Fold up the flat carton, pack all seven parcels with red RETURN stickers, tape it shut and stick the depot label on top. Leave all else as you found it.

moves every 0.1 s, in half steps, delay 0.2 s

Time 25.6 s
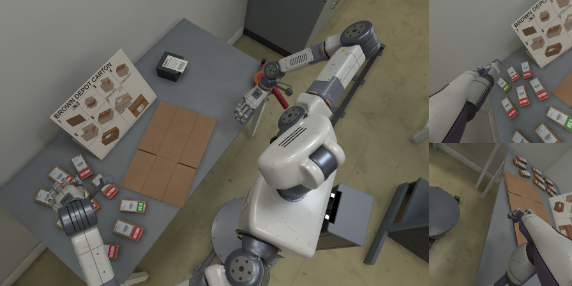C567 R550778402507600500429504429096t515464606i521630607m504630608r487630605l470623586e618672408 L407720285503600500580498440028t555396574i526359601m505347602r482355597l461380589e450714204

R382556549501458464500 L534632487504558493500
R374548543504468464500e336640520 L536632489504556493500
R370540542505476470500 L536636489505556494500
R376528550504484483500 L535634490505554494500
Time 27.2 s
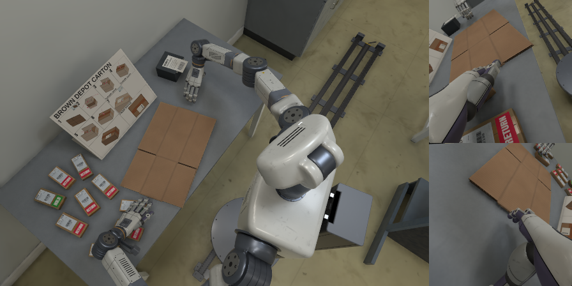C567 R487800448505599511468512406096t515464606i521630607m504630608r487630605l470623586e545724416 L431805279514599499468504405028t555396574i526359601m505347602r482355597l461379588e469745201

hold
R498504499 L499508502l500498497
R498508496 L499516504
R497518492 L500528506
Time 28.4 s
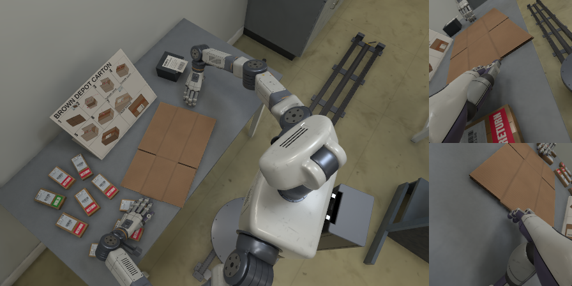C567 R487805445504599512468512406096t515464606i521630607m504630608r487630605l470623586e545726415 L430812280513599504469508405029t555396574i526359600m506345600r483351592l462376584e470748204

Ll496502500
L503520497m497503504l496502500
Lm497503503r499507508l496501499
Ll496501498
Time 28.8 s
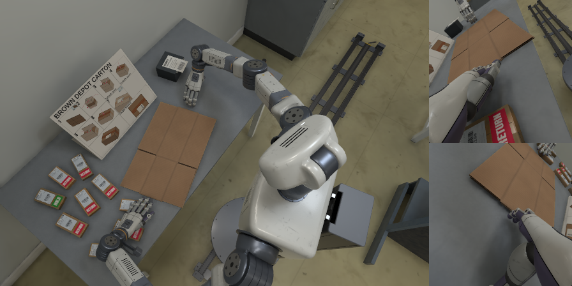C567 R487805445504599512468512406096t515464606i521630607m504630608r487630605l470623586e545726415 L430812281513599505468509406029t555396574i526359600m505345601r482352594l461377585e471748204

R495504503 Lm497503503r500508509l496500497
Lm498503504
Lm498503504l497500497
Lr500509510l498501499
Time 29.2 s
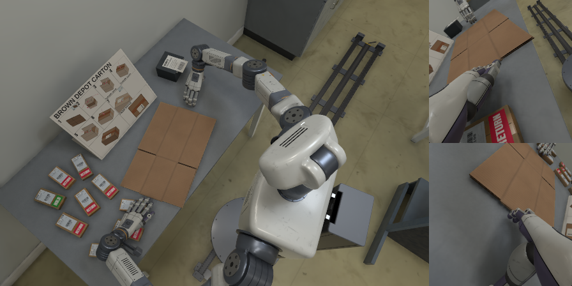C567 R487805446504599512468512406096t515464606i521630607m504630608r487630605l470623586e545726414 L431812281513599505468509406029t555396574i526359600m504346601r482352594l459376582e471748204

Lr500510511l499501500
Ll500501502
R496502499 L502516494r500511512
R494502492 L502512494l501500502
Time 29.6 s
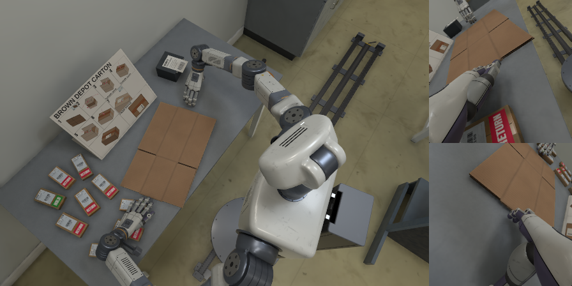C567 R487805446504599512468512406096t515464606i521630607m504630608r487630605l470623586e544726414 L430812281514599505468509406029t555396574i526359600m505345600r482353594l457376580e470748204

R492504485 L501506496m497504505r501512513l502501502
R491504482 L500500494m497504504l502501502
R493504484e507496504 L500500494m497503503r501511512l502502504e488488498
R493502481 L501502493m498503502l501501502
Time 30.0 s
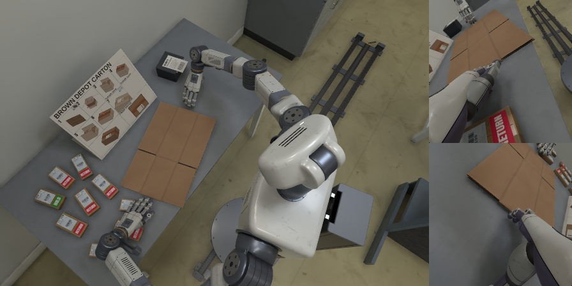C567 R486806444504599512468512406096t515464606i521630607m504630608r487630605l470623586e545726414 L431811281514599504468508406028t555396574i526359600m504347603r482355597l458377583e470748204

R491500479 Ll501501503
R493500478 Lm499501500r502511510l501500500
R493498484 Lm499501501l500499500
R495494488 Lm500499499
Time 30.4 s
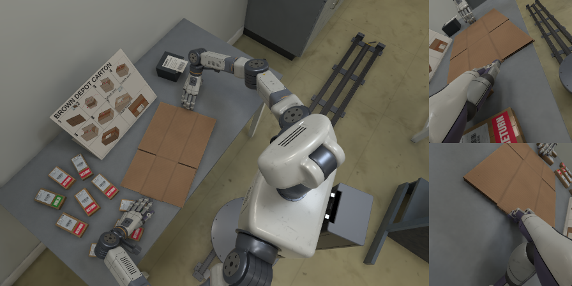C567 R484806440504599512468513406096t515464606i521630607m504630608r487630605l470623586e547726415 L431810281514599502468506405027t555396574i526359600m503350605r482356599l460378586e469746203

R495488490 Lm501497498r501508507
R497478492 Lm502496497r500506506l500500499
R497470495 Lr500505505l500501500
R497462495 Lr500505505l500500499
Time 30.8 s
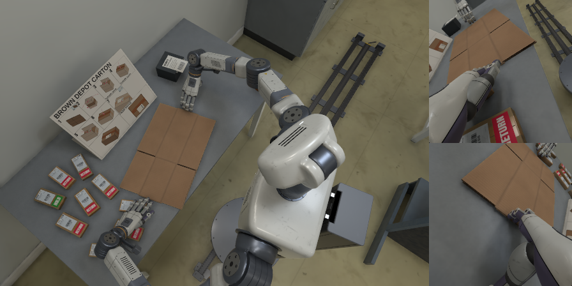C567 R483804438504599512468513406096t515464606i521630607m504630608r487630605l470623586e549726416 L431810281514599501468506405028t555396574i526359600m503348603r483358601l460377585e469746203

R497460492 Lm500499498r500505505l500499500
R495456490 Lr500505505
R496458489 Lm500500499r500505504l500500501
R493460486 Lm500501501r500504504
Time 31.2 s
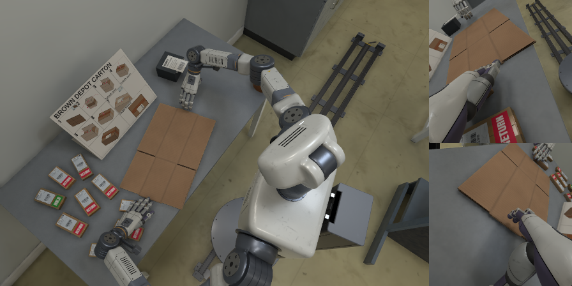C567 R483797436504599512468513406096t515464606i521630607m504630608r487630605l470623586e552723418 L431810281514599501468506405029t555396574i526359600m504346602r483357599l460376584e469746203

R495466485 Lm500500499
R493468484 Lm500501500r500505505
R493468484 Lm500500499r500504504
R493470484 Lm500501500r500503503
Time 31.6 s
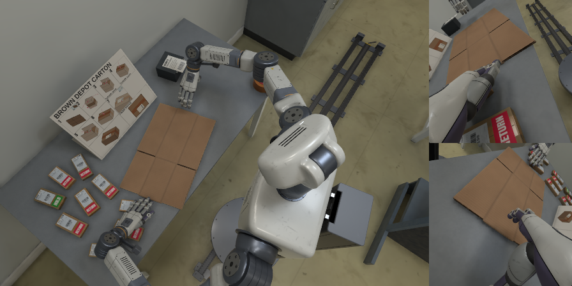C567 R482789434504599512468513406096t515464606i521630607m504630608r487630605l470623586e555720420 L431810281514599501468506405028t555396574i526359600m504346602r483357599l460377585e469746203

R493474484e505484507 Lm500499498r500503503
R493476484 Lm500501499r500503503
R495480485 Lm500500497r500502503
R497488492 Lm500500498
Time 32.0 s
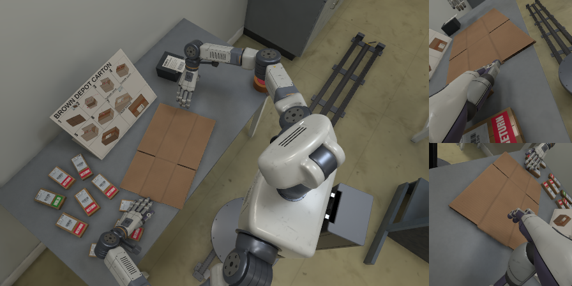C567 R481784430504599512468513406096t515464606i521630607m504630608r487630605l470623586e557718421 L431810281514599501468506405028t555396574i526359600m505347602r483357599l460377585e469746203

Lm500498495r500502502l501503503
Lm500499499r500503503
Lm500500501l500502502
Lm500501503l500500499
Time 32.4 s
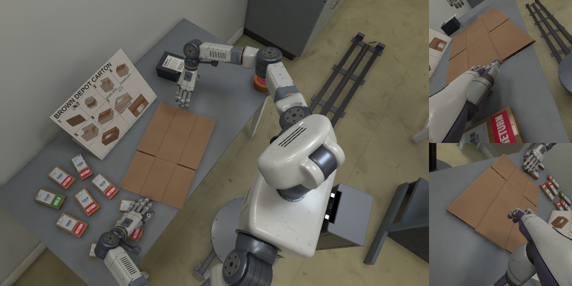C567 R480781429504599512468513406096t515464606i521630607m504630608r487630605l470623586e557716421 L431810280514599501468505405029t555396574i526359600m505346599r482356598l460377586e469746203

Lm500501502r500502502
R501500498 Li500499499
R501500498 L500506497
R501498498 Li500499498l499500500
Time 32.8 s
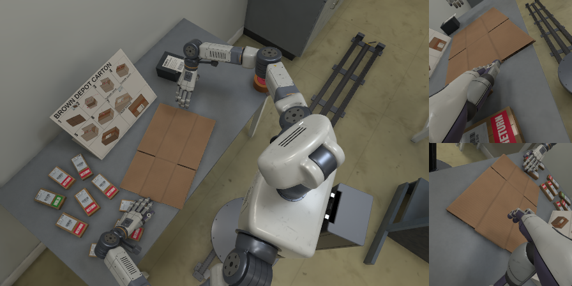C567 R480781429504599512468512406096t515464606i521630607m504630608r487630605l470623586e557716421 L431811280514599500468505405029t555396574i526358600m505346602r482355597l460377584e469746203

Lr500503504
R498500499 Ll500501502
Li500499499r500503504l500500501
Li500499499l500501502
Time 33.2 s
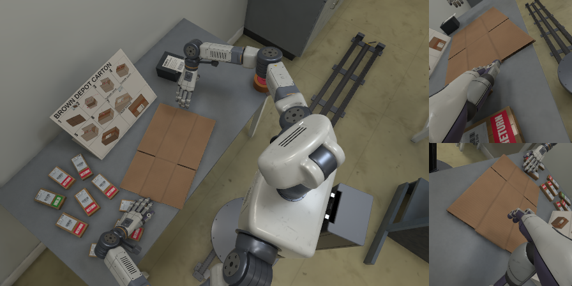C567 R481781429504599512468512406096t515464606i521630607m504630608r487630605l470623586e558716421 L431811280514599500468505405028t555396574i526360601m505346602r482355597l460376583e469746204

L503500497496498502500l500502502
L507494495495496506500i500498498r500503504
L516482490491490513500i501498497
L529472485490486521500i500499498r500503504
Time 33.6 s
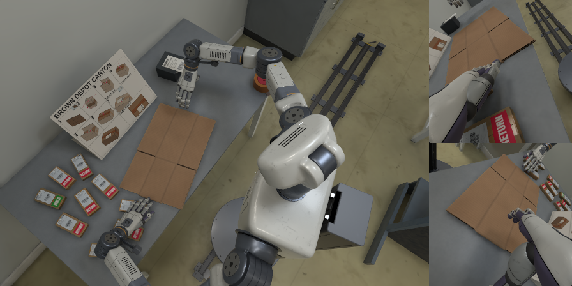C567 R481781429504599512468512406096t515464606i521630607m504630608r487630605l470623586e558716421 L431810280513599500469504405028t555396574i526359600m505346602r482355597l460377585e469746203

L544474482488478526500r501506506
L552484482487472528500i500500499r501500500l500499499
L551500483488472526500i500499499r500498497
L539510486492478522500i500499499r500496495
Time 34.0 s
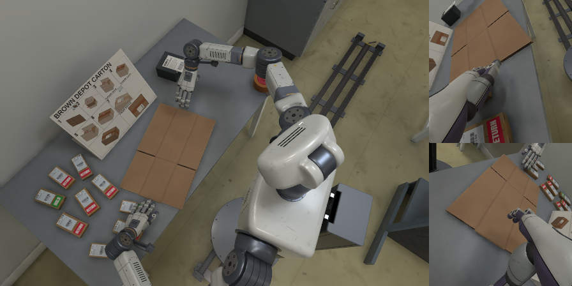C567 R480781429504599512468512406096t515464606i521630607m504630608r487630605l470623586e558716421 L436806277499600494481494402028t555396574i526360601m505347602r482360603l460378586e473743193

L522520493494488513500i501496495
L508524497
L502522501
L500516500500500500500i500497496
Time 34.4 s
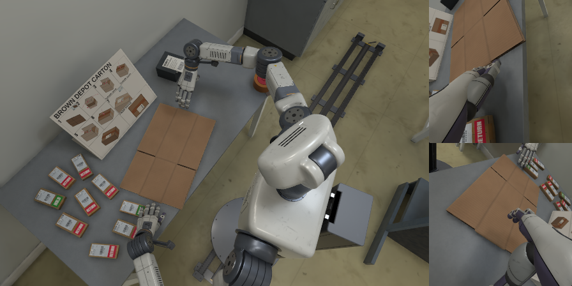C567 R481781429504599512468512406096t515464606i521630607m504630608r487630605l470623586e558716421 L443808274487598487495486401028t555396574i526360601m505347602r483356598l460377585e479741185

hold
Li500497496
Li500497495
Li501497495m500501501
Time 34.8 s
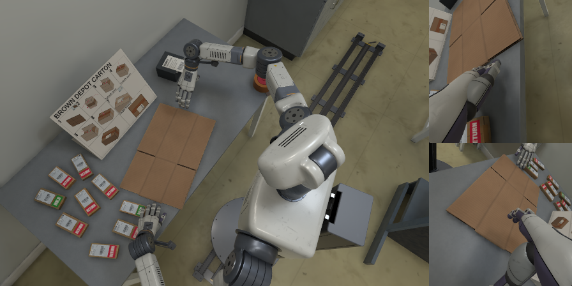C567 R481781428504599512468512406096t515464606i521630607m504630608r487630605l470623586e558716421 L443810275487598488495487401028t555396574i526359600m504346601r483356598l460377585e480742185

Li501497495
R500502503 Li501497495m500501502
R503508508 L499500502i501497494
R509518518500502500500 L496498507i501497494m500502502
R515530531 L494498516498502499500i500499497m500503503
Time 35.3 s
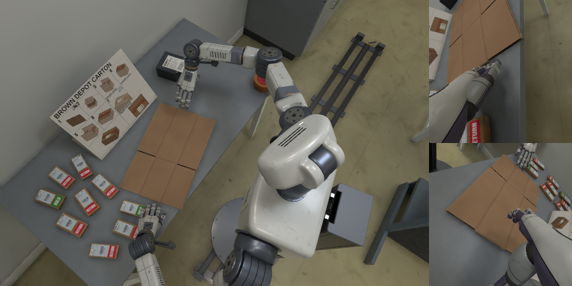C567 R481781429504599512468512406096t515464606i521630607m504630608r487630605l470623586e558716421 L443810275487598488495487401029t555396574i527358599m504346601r483356598l460377585e480742185

R519538542500504500500 L489498522500506497500i500500499
R521542547500504500500 L486500525500508497500m499501501
R522544548500504500500 L484504525500510497500i500500499
R524546549500504500500 L484504525501510496500i500500499m500499499
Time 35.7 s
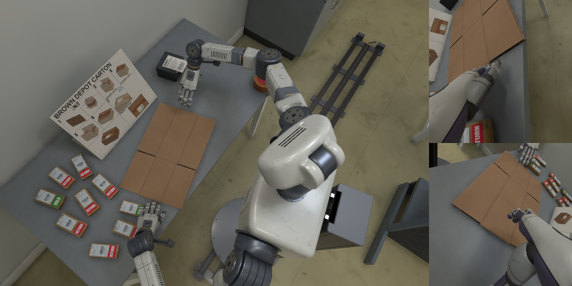C567 R483786434504599512467512407096t515464606i521630607m504630608r487630605l470623586e557718421 L442810277488599489493488401028t555396574i527358599m505348603r483356598l460377585e479743187

R522544548500504500500 L484504525501510496500i500500499m500499499
R524544546500504500500 L482504527501508496500i500496494m500499499
R520540541500504500500 L484504528503508497500i500495493
R515528531 L485504527501508498500i500494492m500499499
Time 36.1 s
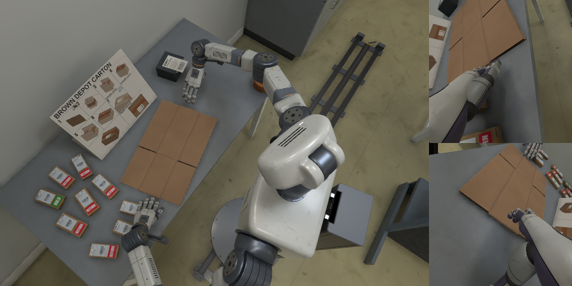C567 R488795444504599511464512408096t515464606i521630607m504630608r487630605l470623586e554721419 L439810282489599491486489402027t555396574i526361603m504348603r483356598l460377585e476745193

R509516518 L486502522501508498500i501496495
R503506508 L490502515501506498500i500500499m500499499
L495502509
L498500506500502500500m500499499
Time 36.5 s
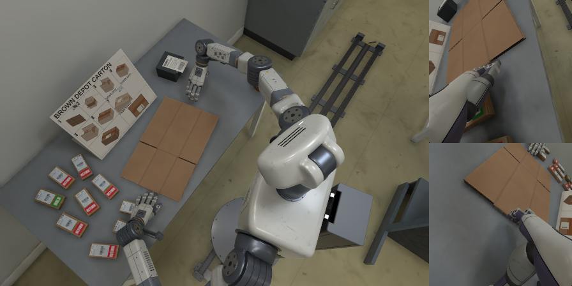C567 R491801450505599511462512408096t515464606i521630607m504630608r487630605l470623586e550724417 L436811287491599493480491402029t555396574i526358599m504347602r483356598l460377585e473747199

Li501496495m500499498
R500500500500502500500 Li501495494
Li501495494
Li500497496m500500499
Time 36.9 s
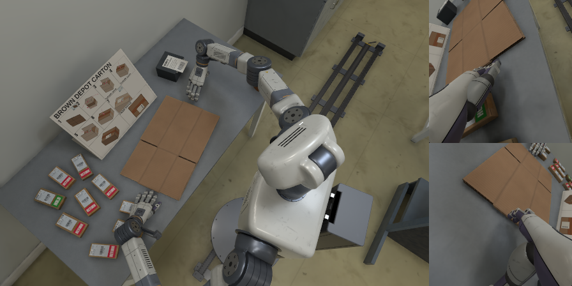C567 R491801450505599511462512408096t515464606i521630607m504630608r487630605l470623586e549724417 L435811289491599493478492403028t555396574i526360602m504346602r483356598l460377585e472747200

Li500500499m500501500
R506508500 L487500502498508493500m500499500
R512516502 L469500508497518485500i500501500m500501502
R516524503500502500500 L456502512498526480500i500497495m500500501
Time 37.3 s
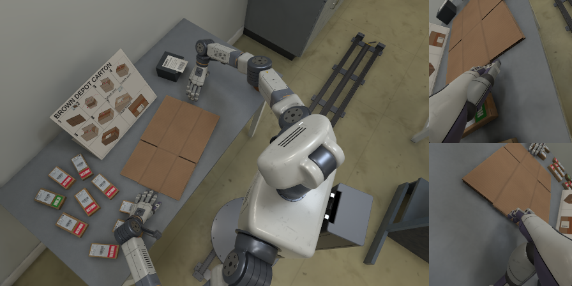C567 R491801450505599511461512409096t515464606i521630607m504630608r487630605l470623586e550724417 L435811289491599493478491403028t555396574i526360601m504347601r483356598l460377585e472747200

R513526500 L456504512500526479500m500501501
R510526495 L471506509499518486500
R505524488 L488508505
R496518483 L500508500498502499500
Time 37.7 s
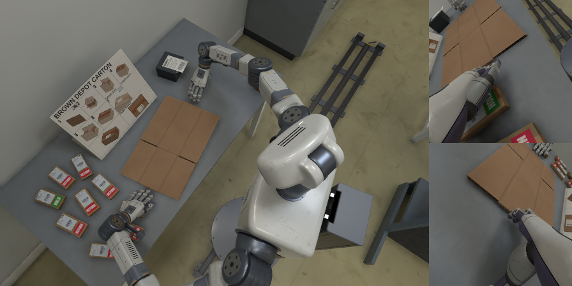C567 R494806450505599511460512409096t515464606i521630607m504630608r487630605l470623586e551725417 L428811291503600493461495408028t555396574i526360601m505346602r483356598l460377585e466747211

R493510481
R491506479
R491502482 Lm500502502
R493498484 Lm500502503
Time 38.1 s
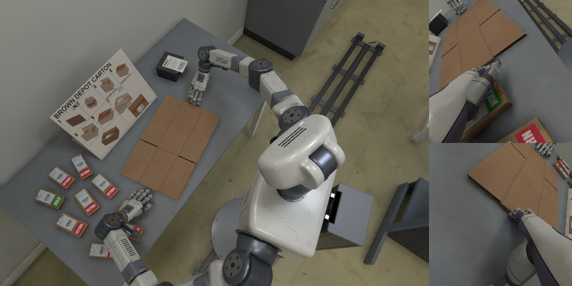C567 R493809447505599511461512409096t515464606i521630607m504630608r487630605l470623586e551727416 L427812291505600493460495409029t555396574i526359600m504345600r483356598l460377585e464747215

R493494486m500503499r500501499e508490506
R492486488m500505498 Lm500502502
R491474489i500501499r500503498 Lm500501500
R490464487m500507497r500504497 L502504501
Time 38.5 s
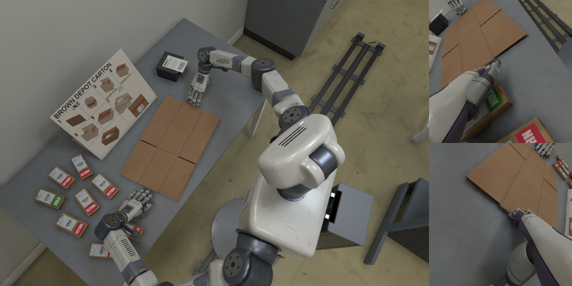C567 R493808445505599511460512409096t515464606i521629608m504626610r487628606l470623586e554727417 L427812291505600493460496409028t555396574i526359600m505347603r483356598l460377585e464747214

R492458485i500502498m500508497r500505497
R490454484m500509496 Lm499501501
R489454482r500505496 Li500501500m499501501
R487458478i499502498m500510495r500506496
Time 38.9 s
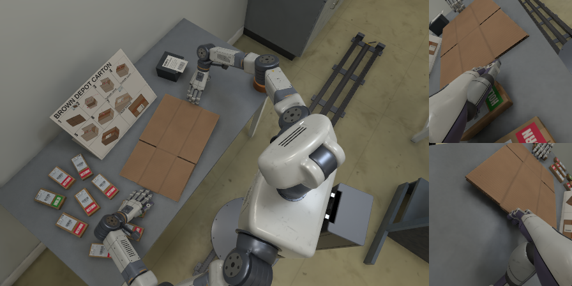C567 R493801444505599511460512409096t515464606i521629608m504627610r487629606l470623586e557723419 L427812291505600494460496408027t555396574i526359600m505348603r483356598l460377585e464746214

R485460474i499503498m500510494 Li501497496
R484464473m500511494 Lm498499500
R483466470m500512493r500507495 Lm498498499
R482470469i500504497m500513492 Li500496495
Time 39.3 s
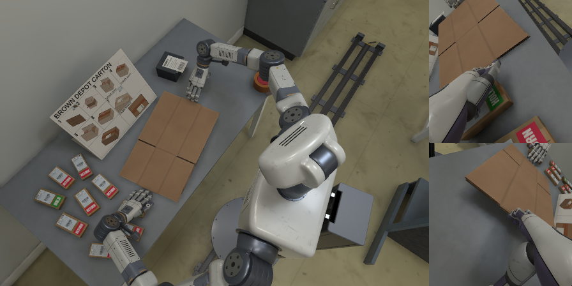C567 R492793443505599511459512410096t515464606i521628608m504626611r487629606l470623585e561720421 L426811291505600495460497408025t555396574i526361602m505351605r483356598l460377585e464746214

R480472468r500508494 Lm498495495
R485474474m500511493
R488478474
R488488477i500501500r500504497 Lm498497496
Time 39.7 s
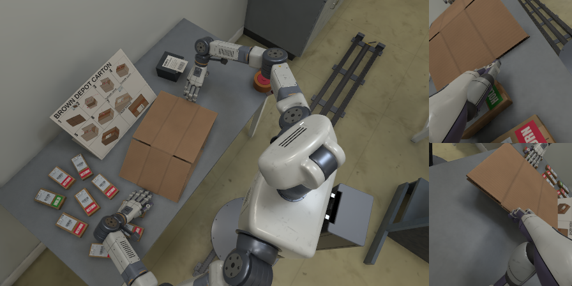C567 R490787439504599511459512409096t515464606i521631606m504630608r488632604l470624585e563718422 L426811290505600495460497408026t555396574i526359601m505350606r483356598l460377585e464746214

Ri501500500 Lm498496495
R492504488i501499501 Lm497495494
Rm501509495r500503498 Lm497494492
Ri500499501 Lm497493492
